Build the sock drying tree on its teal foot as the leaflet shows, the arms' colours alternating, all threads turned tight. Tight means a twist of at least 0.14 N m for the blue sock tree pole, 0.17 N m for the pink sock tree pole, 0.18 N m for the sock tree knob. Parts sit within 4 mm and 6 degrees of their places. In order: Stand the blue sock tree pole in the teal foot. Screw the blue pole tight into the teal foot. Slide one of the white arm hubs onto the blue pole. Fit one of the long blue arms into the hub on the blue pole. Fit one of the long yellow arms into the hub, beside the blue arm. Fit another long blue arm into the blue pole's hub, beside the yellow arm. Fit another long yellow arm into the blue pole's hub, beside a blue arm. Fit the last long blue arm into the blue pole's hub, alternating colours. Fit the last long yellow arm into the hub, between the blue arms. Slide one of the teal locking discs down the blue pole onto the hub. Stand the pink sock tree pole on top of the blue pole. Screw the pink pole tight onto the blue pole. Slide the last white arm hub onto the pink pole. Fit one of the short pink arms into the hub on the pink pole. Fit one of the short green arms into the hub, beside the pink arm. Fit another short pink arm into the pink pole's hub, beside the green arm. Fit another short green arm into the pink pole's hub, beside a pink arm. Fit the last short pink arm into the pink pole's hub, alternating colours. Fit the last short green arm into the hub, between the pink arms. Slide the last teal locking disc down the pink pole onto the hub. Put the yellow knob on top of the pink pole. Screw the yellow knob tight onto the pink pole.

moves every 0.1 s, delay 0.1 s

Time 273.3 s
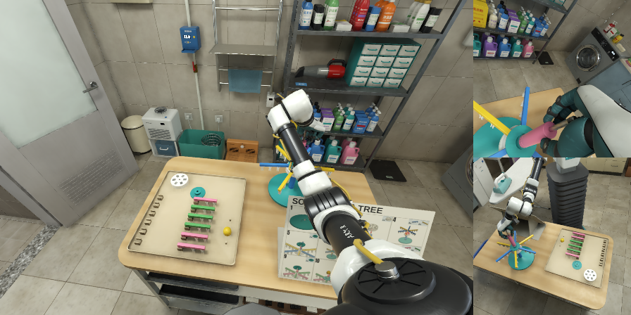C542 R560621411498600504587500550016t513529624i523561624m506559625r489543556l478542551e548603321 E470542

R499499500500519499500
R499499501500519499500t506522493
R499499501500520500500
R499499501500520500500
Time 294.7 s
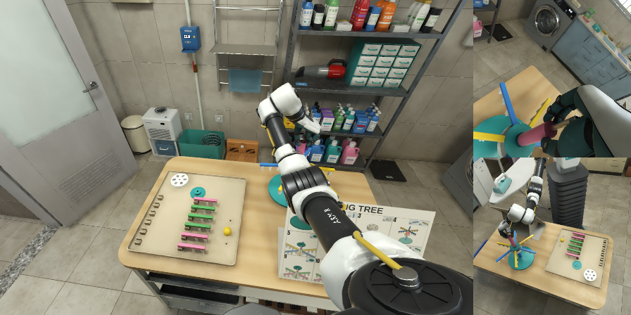C542 R560621410500600500600500504018t513530624i524563625m506562624r490543556l478542551e534594330 E470542

hold
hold
R500498499500497501500t504508498i499497499m500498499
R500498499500491501500t500502500i500499500m500499500
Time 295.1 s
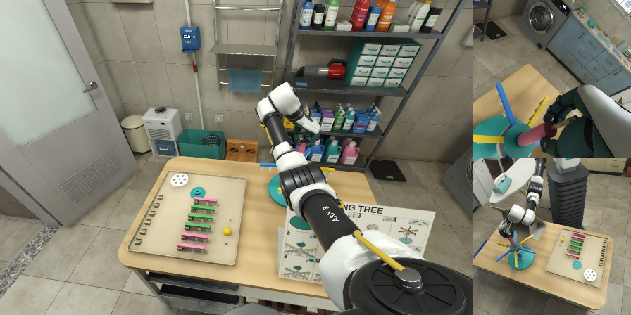C542 R559621410500600500600500502018t514530624i524563625m506562624r490543556l478542551e533592331 E470542

R500498499500477501500t499498500i500501500m500502500
R500498499500462500500t500497500i500503500m500504500
R500499498499451500500
R500498498499447500500
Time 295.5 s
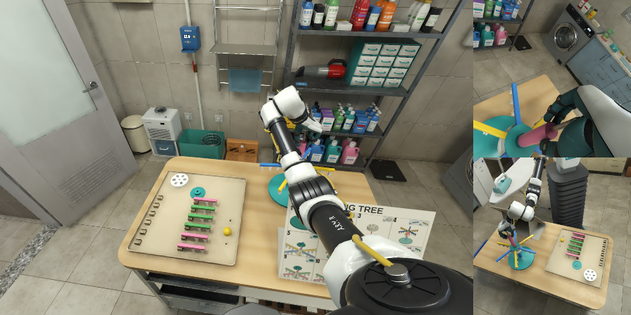C542 R560621410500600501590499543025t513526625i524566625m506565624r490543556l478542551e543601323 E470542

R499498498499444500500
R498498498500443501500
R498498498500443501500t499500499
R498498498499443501500
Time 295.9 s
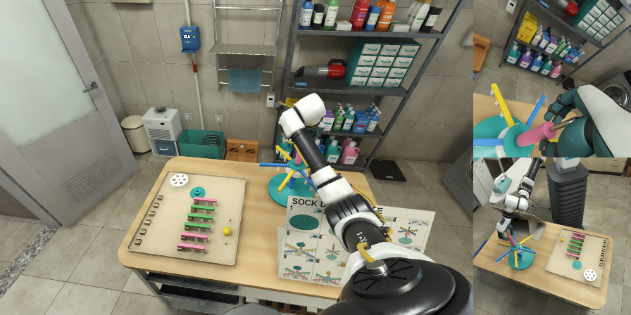C542 R559621411501600500547499588026t514526624i524567625m506566624r490543556l478542551e559604316 E470542

R498498498499445501500t501500500i500501500m500501500r500499502l500499501
R499498498500448501500m500501501r500498506l501498505
R499498499500450502500m500501501r500499504l500498504
R500498499500453502500t501500500r501497504l501499506
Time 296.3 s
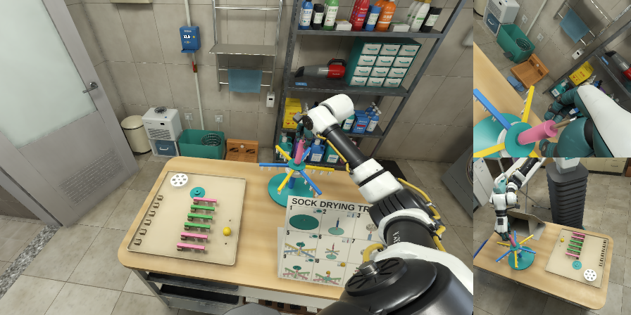C542 R559621410501600500477501597027t514526624i524567625m506567625r490541560l478540554e579593310 E470542

R500497500500455501500m500501500r501498504l501499504
R500498500500457501500r500499503
R498498499500458501500l500500502
R497498498500463501500r500501501l500500501
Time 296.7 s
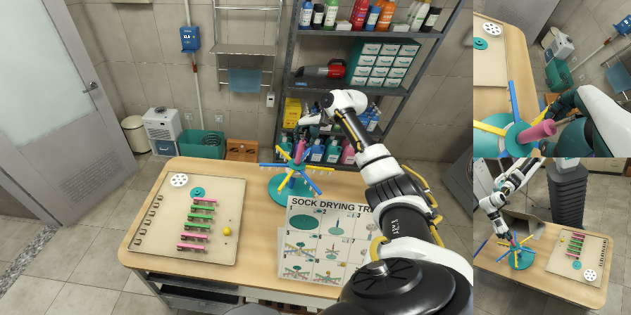C542 R559621411500600500422501563027t515526624i524568625m506568625r490539564l479539559e574586319 E470542

R497497498500476500500r500501501
R498497498500489500500r500501502
R499498497
hold
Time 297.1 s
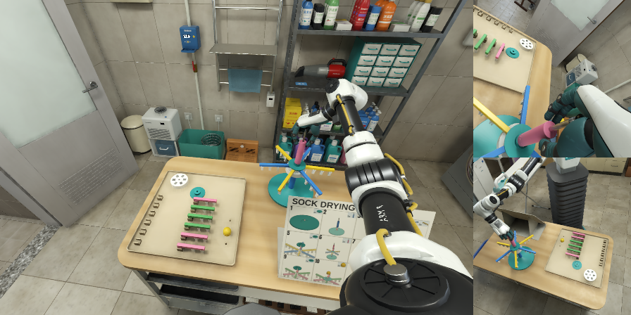C542 R559621411500600500411500545027t515526624i524568625m506568625r490540566l479539560e567583325 E470542

Rt500501500i500499500m500499500
R500498498t500504500i500495500m500495500
R500498498
R500498498500501500500t500504500i500496500m500496500
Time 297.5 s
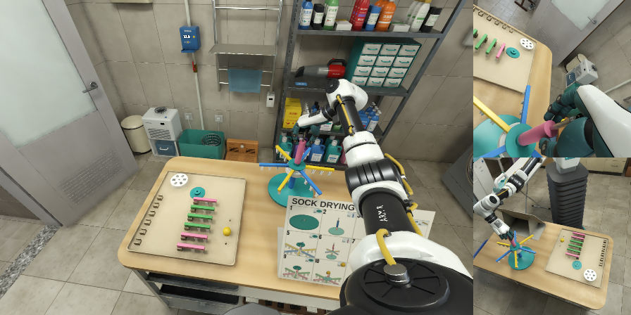C542 R559621411500600500411500545022t515528624i524565625m506565625r490541566l479539560e567584325 E470542

R500498498500503500500t501503499i500498499m500499499
R501498498500508500500t501510497i499496498m500496498r500500497l500500498
R501498498501515500500t501515496i499493498m499494497l501500497
R501497498501526499500r500500497
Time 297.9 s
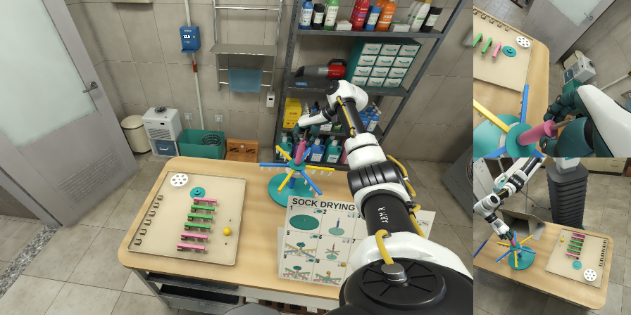C542 R559621411500600499414500551019t515530624i524564625m506563625r490541564l479539558e569584324 E470542

R500497498500536499500t502514496i498491498m500493498r500500497l501501497
R499498498500542500500t502515495i498490497m500493497r500500497
R499498499501544501500t502516495i498488496m500492497r500500497l500500498
R499498499501544500500t501515496i498489497r500500497l500500498
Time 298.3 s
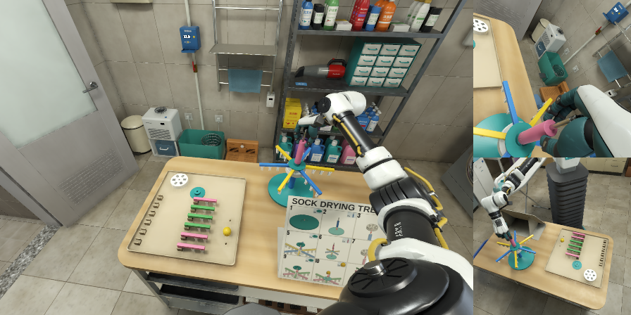C542 R559621411500600499447501585017t515531624i524564625m506562624r490540561l479540555e579588314 E470542

R499498499500545500500t501514496i498490497m500493498l500500498
R499498499500551500500m500494498r500501497l500501498
R499498499500557500500t502513496i498492497m500495498l500501498
R499498499500562499500t502512497i499493498m500496499
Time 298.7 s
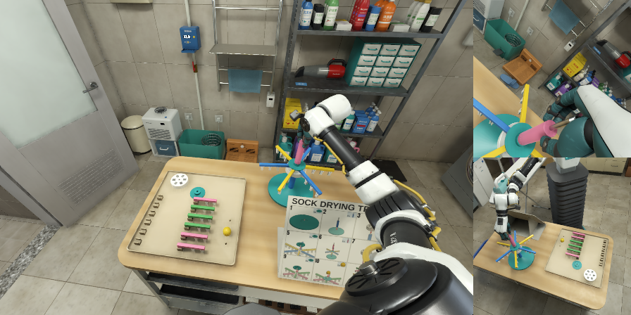C542 R559621411499600500507500600017t514530624i524563625m506562625r490541557l479540552e578595310 E470542

R500498500500563499500t502511497r499501499l500501499
R499498499500562499500m500497499
R499498499500561499500i498495499r499502499
R499498499499557499500t502511497m500498499
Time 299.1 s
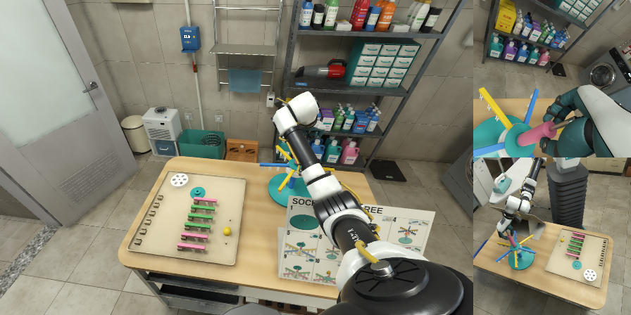C542 R560621411499600501578500563018t514529624i524562625m506561625r490542556l478542551e554604319 E470542

R500498499499552499500i499496499
R500498499499541499500t503510498m500499500
R500498498500523499500i500497499
hold
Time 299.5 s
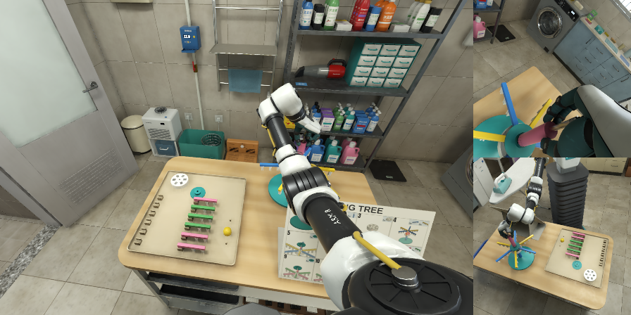C542 R560621411500600500600500505018t513529624i524562625m506562625r490543556l478542551e535594330 E470542

Rt505509498m500498499
R500498499499500500500t505508498
hold
Rm500499499r500500501l500500501
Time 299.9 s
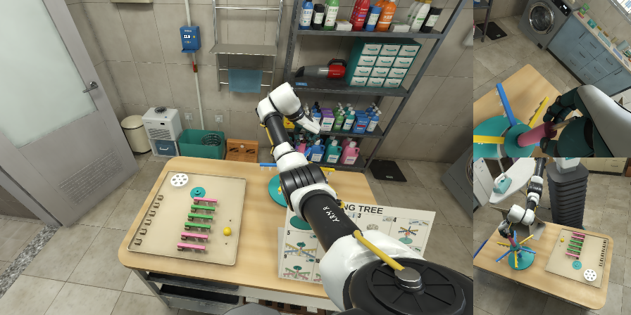C542 R559621410500600500600500501018t514529624i524562625m506562625r490543556l478542551e533592331 E470542

Rt503507498i499497499
R500498499500497501500t501502500i500499500m500499500r500499500l501500500
R500498499500492501500t500499500i500501500m500501500r500500499l500500499
R500498499500478501500t500497500i500503500m500503500
R500499498500464500500t500496500i500504500m500504500
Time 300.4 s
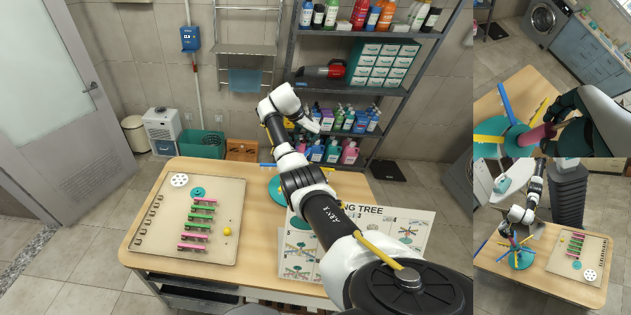C542 R559621410500600500600500505020t514527625i524563625m506563625r490542556l478542551e533593330 E470542

R500499498500453500500
R500498497500447500500t500499500i500502500m500503500r500500501l501500501
R500497498500444500500t501501500r500500503l500500503
R499498498500444500500i500501500r500499503l501499504
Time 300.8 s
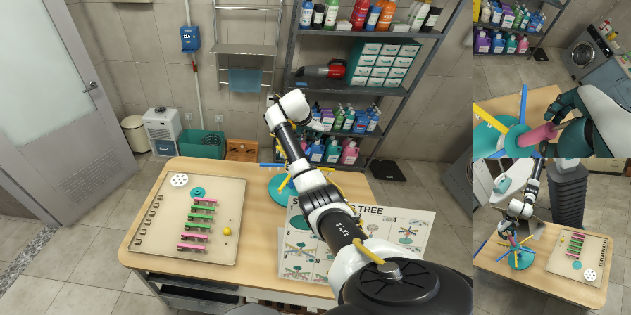C542 R560622410500600500582500557028t514524624i524567625m506567625r490543556l478542551e547603321 E470542

R499498499500444501500t501501500r500498506l501498506
R498498499500443501500r500499504
R499498499500445501500r500501504l500500502
R499498498500448501500r500500502l500500502
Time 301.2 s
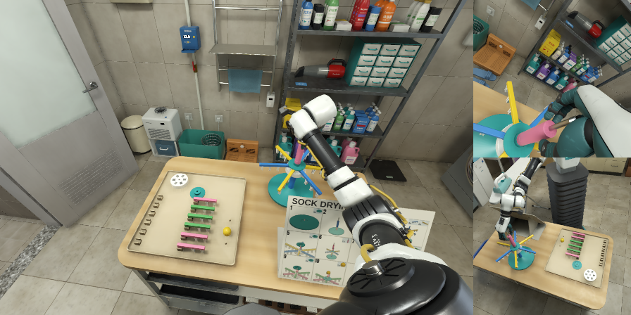C542 R559622411501600500512500599028t515525624i524568625m506568625r490541562l478540557e576596311 E470542

R500497499500452502500r500500502
R500497500500454502500
R500497501500455501500r500499501
R500498500500457501500r500499501l501499501
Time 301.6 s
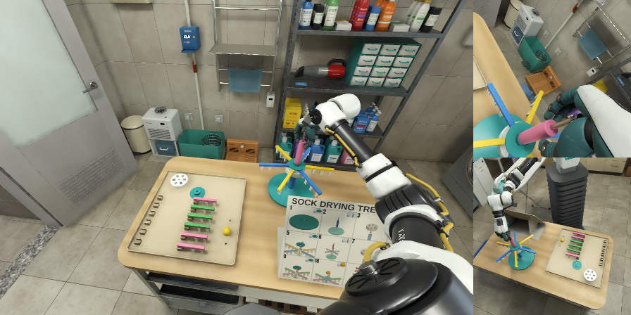C542 R559622410501600500456501590028t515525624i524568625m506568625r490541565l478540559e581589311 E470542

R499498499500459501500
R499498499500462501500
R497498498500474500500
R497498497500488500500
